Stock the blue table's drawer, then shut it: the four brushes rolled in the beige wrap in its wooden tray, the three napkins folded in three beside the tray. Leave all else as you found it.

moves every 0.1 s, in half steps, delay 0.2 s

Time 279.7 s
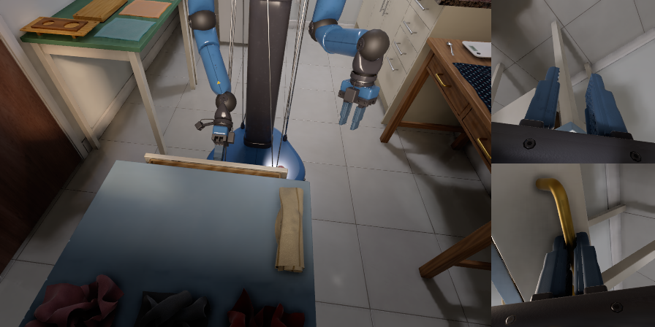C550 R483671396490555417506584555010e464595508 L585631405497597474562482424030e574595496

R505508558516500496500
R505508558520500496500
R505508558519500494500
R505508558519500494500
R505508558519500494500
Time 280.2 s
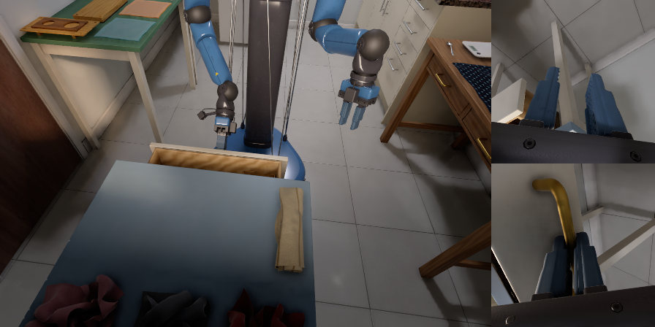C550 R485671410491566426507575566010e459593515 L585631405497597474562482424030e574595496

R505508558520500496500
R504508548516500496500
R501508530
hold
hold
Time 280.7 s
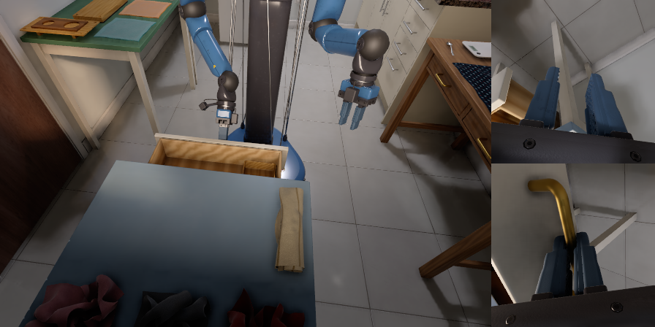C550 R486671419492574433508568573010e455591520 L585631405497597474562482424030e574595496

hold
R500508514
R500508520506500497500
R501508524508500497500
R501508524510500497500
R501508524
R501508524508502497500
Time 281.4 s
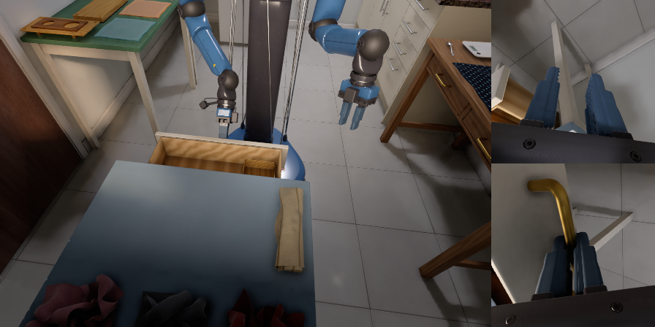C550 R486671421493576435508565575010e454591521 L585631405497597474562482424030e574595496

R501508524
R501508524508502497500
R499508524
R499508524508500497500
R499508524508500497500
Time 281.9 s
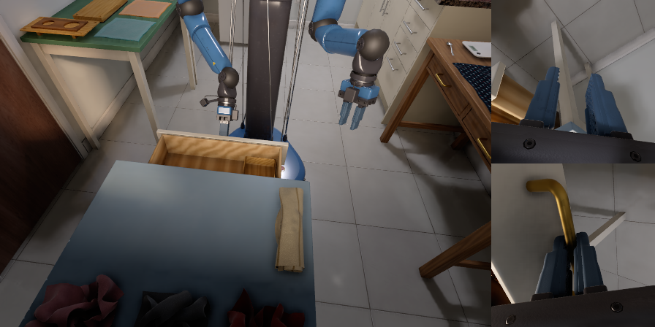C550 R486671424493577437509563577010e452590522 L585631405497597474562482424030e574595496

R499508524508502497500
R499508524508502499500
R499508524508502499500
R499508522
R499508522508502499500
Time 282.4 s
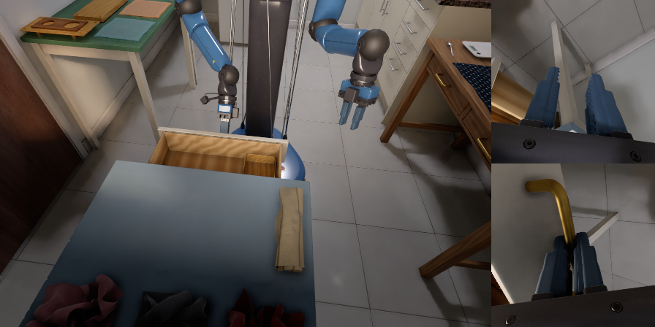C550 R487671428493580440509560579010e450590523 L585631405497597474562482424030e574595496

R499508524
R499508524508500499500
R499508524508500497500
R499508524508500497500
R499508524508502499500
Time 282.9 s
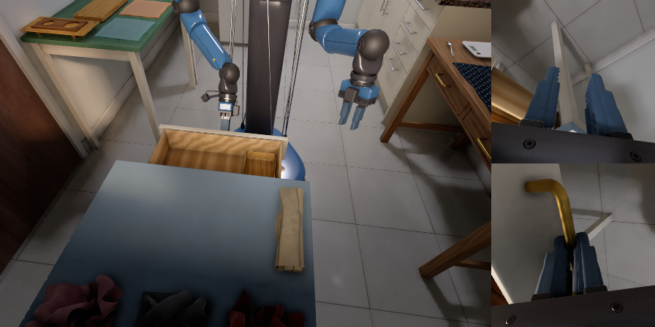C550 R487672431493582443509558581010e448589523 L585631405497597474562482424030e574595496

R499508524508502499500
R499508522508502499500
R499508522508502497500
R499508524
R499508524506500497500
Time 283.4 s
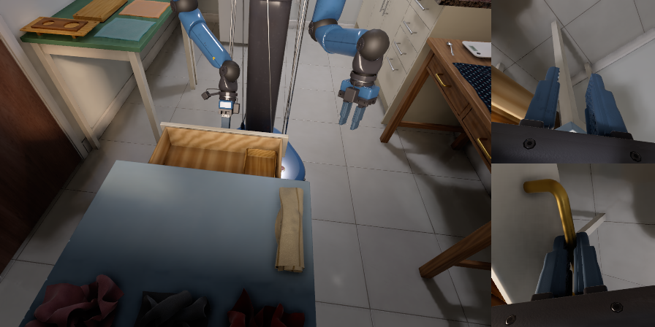C550 R487672434493583445509555583010e447589524 L585631405497597474562482424030e574595496

R499508522508500497500
R499508522
R499506524506502499500
R499506524
R499506522506502499500
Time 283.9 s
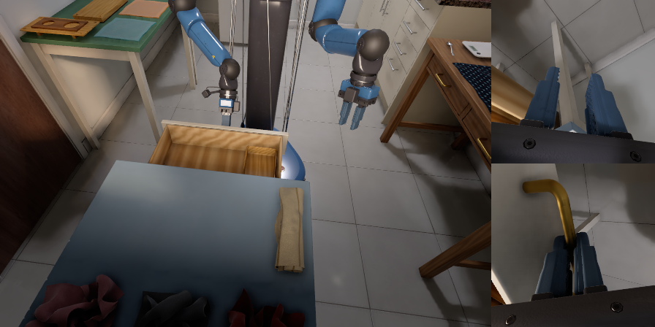C550 R488672437494585447509553584010e444588524 L585631405497597474562482424030e574595496

R498506520
R499506522506502499500
R499506522
R499506522506500499500
R499506522
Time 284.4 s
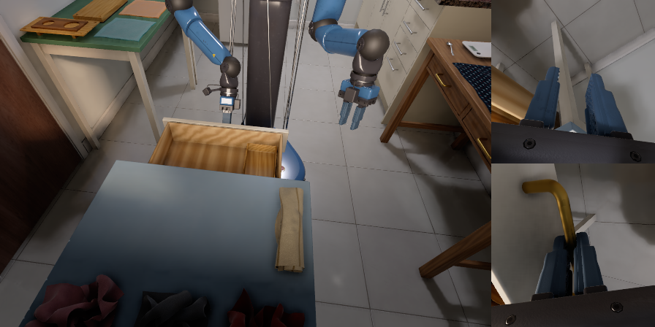C550 R488672441494586449509552585010e441587523 L585631405497597474562482424030e574595496

R499506522
R499506522506502499500
R498506520
R498506520
R499506522506500499500
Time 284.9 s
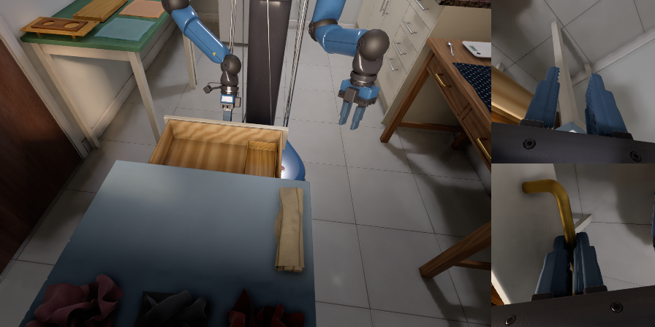C550 R488672444494586450509550586010e439586522 L585631405497597474562482424030e574595496

R499506522
R499506522
R499506522506502499500
R498506518
hold
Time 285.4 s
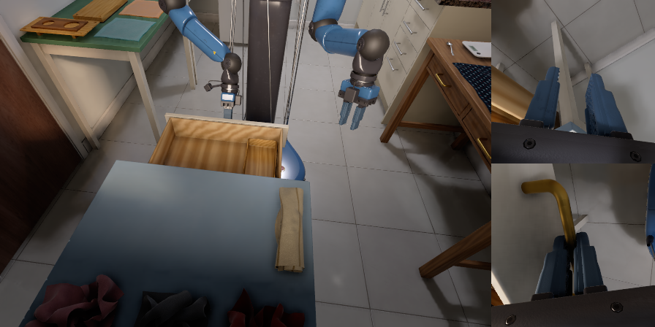C550 R489672447494587451509549587010e436586521 L585631405497597474562482424030e574595496

hold
R500500500500500500500
hold
hold
hold
R499502506502500500518 L500500500500500500540
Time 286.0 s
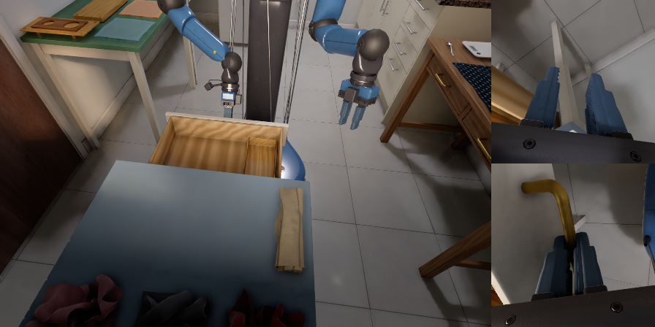C550 R489672448494587452509548587010e436586521 L585631406497597474562482424030e574595497

R497504508504500498500 L500500500500500500540
R495506509 L500500500500500500540
L500500502500500500540
R495502509 L500498502500500500540
R500492504502500498500 L496498498500498500535
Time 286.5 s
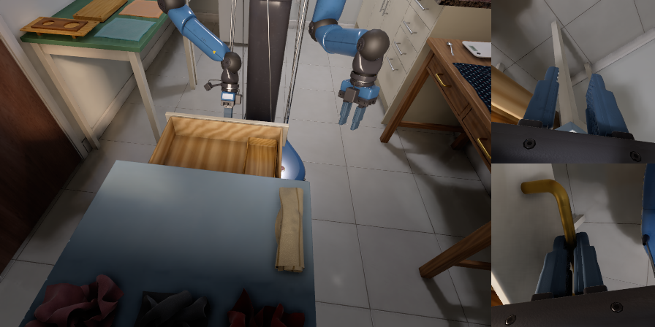C550 R489672449494588453509547588017e436585521 L585631405497597474562482424045e574595496

R501480508508500497500 L484500488502490502500
R501472512512500499500 L471500477506482503500
R500466514514500498500 L462500470509478505500
R492462515516500498492 L458500467507476505500
R474464515516502498500 L451500459507474505500
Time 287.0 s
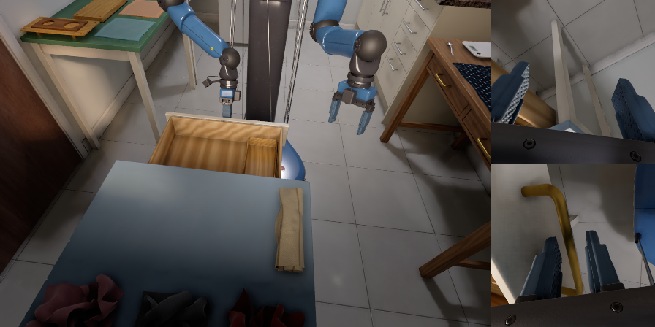C550 R488666452496592460510540591028e435584525 L580631401498597478571486431088e576596491

R459466515514500498500 L442502454509472505500
R451466512512500499492 L438502451508470503500
R447468510512500499500 L435502447508468503500
R445470510512500499494 L433502445509468505500
R445468510512500501500 L433502445509468505500
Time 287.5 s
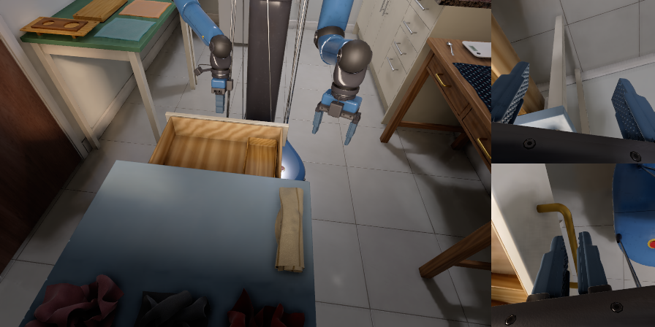C550 R479658455497596472511528595014e449580543 L566632390500599484586492450088e575596473

R445468510512500501497 L433502447508470503500
R443468511514500498500 L431500448506470503500
R443470511514500498500 L431500448507468505500
R449474510512500501500 L436502449507470505500
R470484505 L462500468504482502500
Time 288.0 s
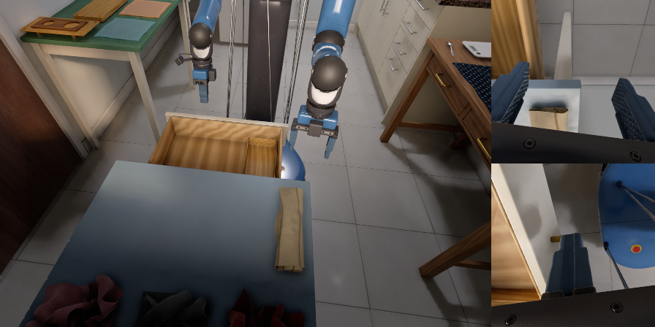C550 R464649458499599484512516598000e482580544 L547632375500600492597498478088e568591452

hold
L500498502
hold
R500500500
hold
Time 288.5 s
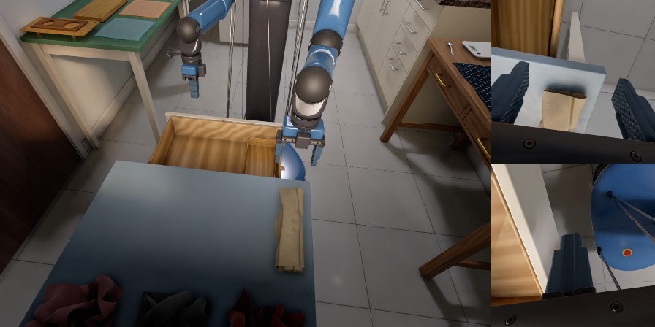C550 R459646459499599488512513599000e486581542 L540632369500600495599499489088e565589447

R498500498 L500502498
R498500498
hold
hold
L502500500
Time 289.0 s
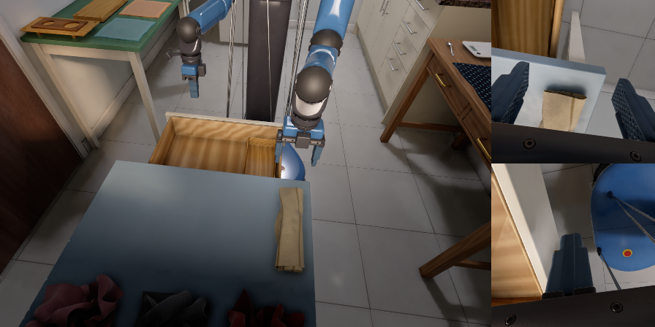C550 R458646459499599488512513599000e486582541 L540633369500600495599499489088e565589447

B505500500
B514500500
B524501500
B530501501
B532501501
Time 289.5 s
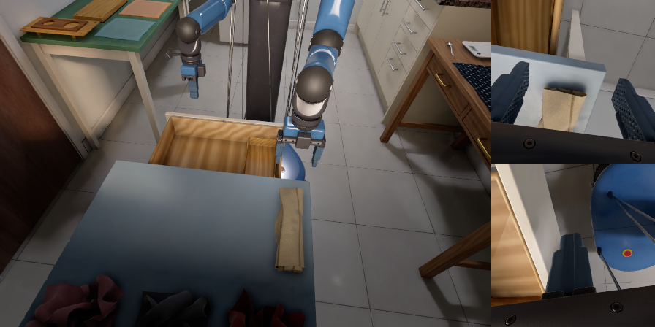C550 R458646456498599487512513598000e486582536 L540632366500600494599499489088e565589442

L500502496 B530500500
B524500500
B515500500
B506500500
hold
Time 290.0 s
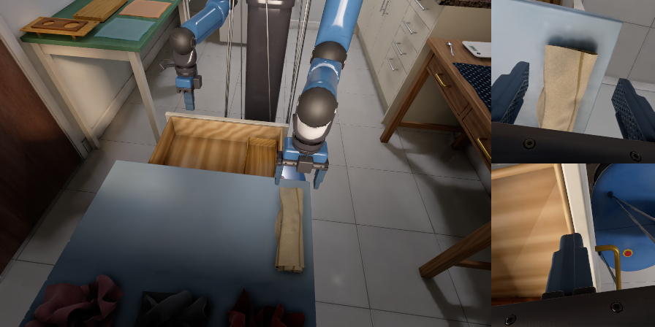C550 R456646438499599488511512599000e484582521 L539633349500600495599499489088e563589427

hold
hold
hold
hold
hold
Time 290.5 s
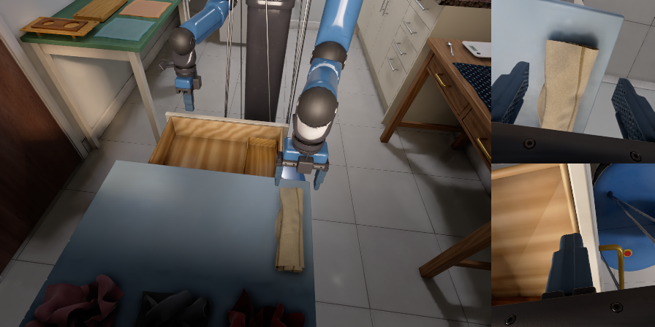C550 R457646439499599487511513599000e484582521 L539632350500600494599499489088e563589427

hold
hold
L497502474502500500500
L492506445504500500500
L490508433504500500500
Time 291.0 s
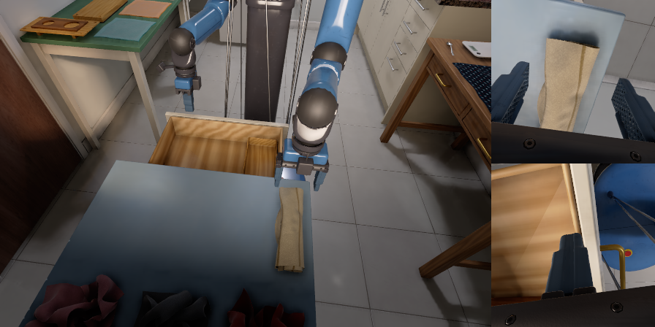C550 R456646439499599487511513599000e484582521 L538633349500600495599499489088e562588425

L490510433504500500500
L491508437504500502500
L491504443504500502500
L494500466
hold
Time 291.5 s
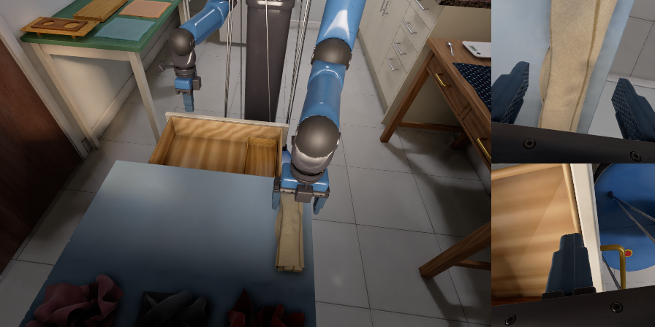C550 R456646439499599488511513599000e484582521 L536635331500600500599500489088e558575406

L500500500
hold
L500502500500500500496
L498512500
L498520500
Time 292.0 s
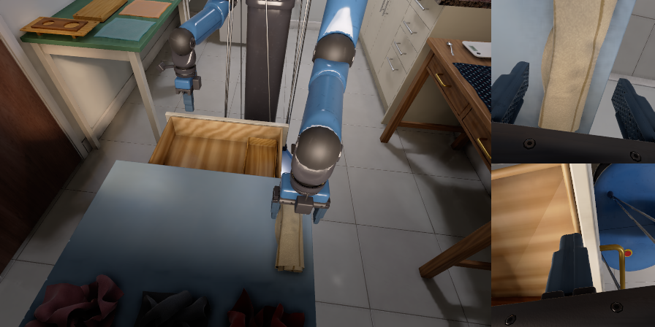C550 R456646439499599488511513599000e484582521 L535636328500600500599500489088e558574405

L498524500
L498526500
L496526500
L496524502
L498524502
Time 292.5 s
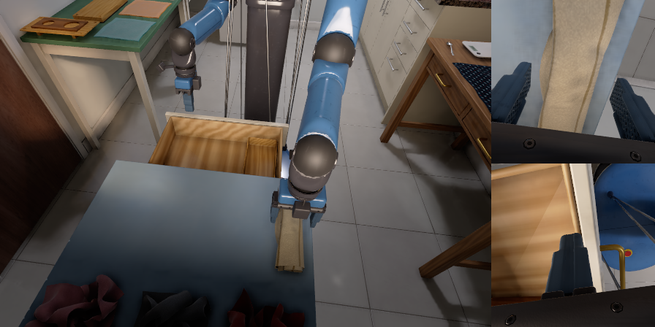C550 R456646439499599488511513599000e484582521 L535642328500600500599500489084e557573404

L498524502
L498514500
hold
L500500500
hold
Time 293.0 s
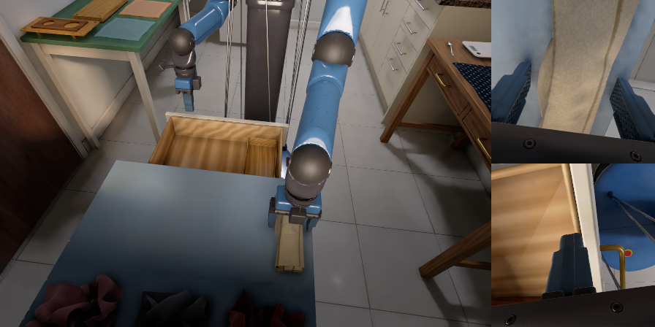C550 R456646439499599488511513599000e484582521 L534647328500600500599500489084e557573403

hold
L500500500
L500502500
L500504500
L500504500500500498492
hold
L500500500
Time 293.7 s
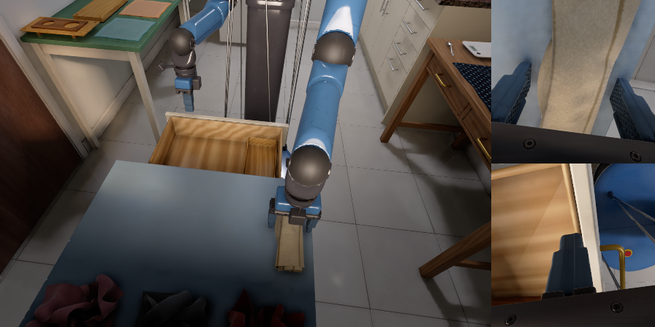C550 R456646439499599488511513599000e484582521 L534648328500600500599500489084e557572403

hold
L502502500500500500492
hold
L502502500500500500492
hold
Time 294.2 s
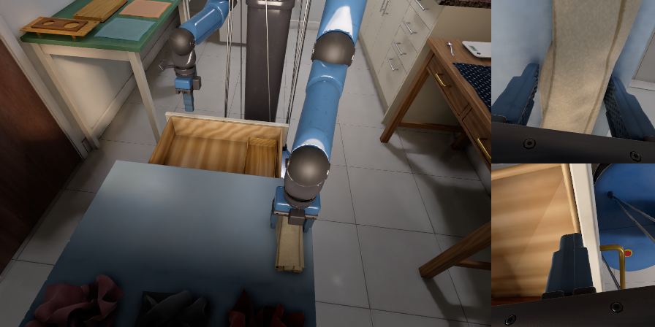C550 R456646439499599488512513599000e484582521 L534648328500600500599500489068e557572403

hold
hold
hold
hold
hold
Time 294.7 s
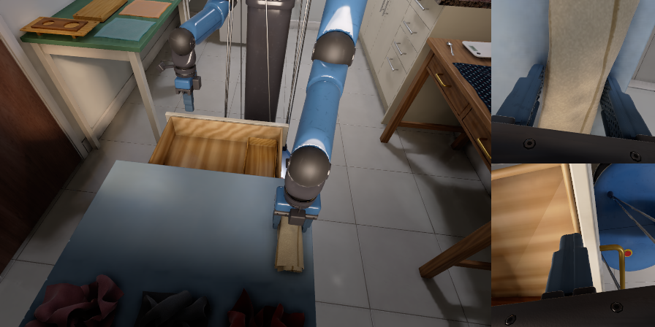C550 R456646439499599487511513599000e484582521 L534648328500600500599500489060e557572403

L500504500
hold
L500502500
hold
hold
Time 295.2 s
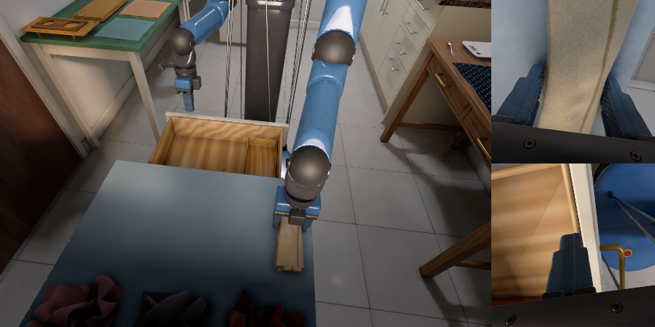C550 R456646439499599487511513599000e484582521 L534648328500600500599500489060e557572403

L500502500498500500492
hold
L500504500500500500500
hold
L500502500500500500496
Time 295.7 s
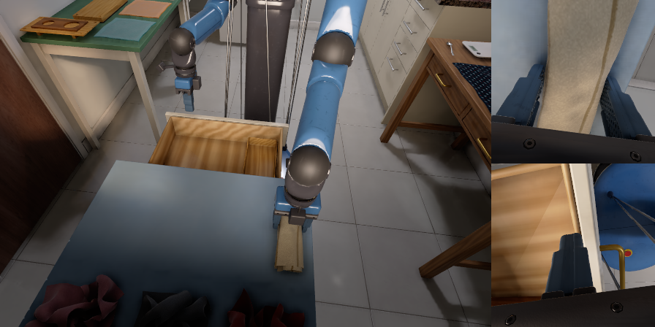C550 R456646439499599487511513599000e484582521 L534648328500600499599500489060e557573403

hold
L500502500500500500492
hold
hold
L500504500
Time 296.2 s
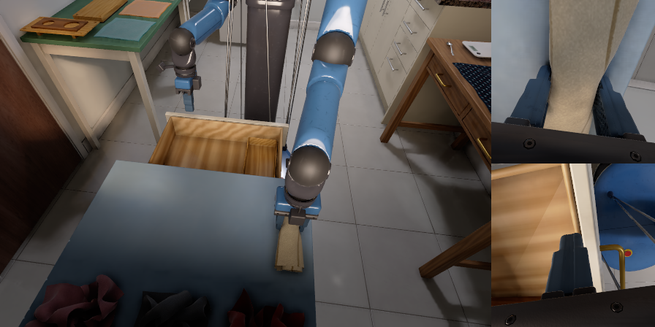C550 R456646439499599488511513599000e484582521 L534648328500600500599500489043e557572403

L500502500500500500492
hold
L500502500500500500492
hold
hold
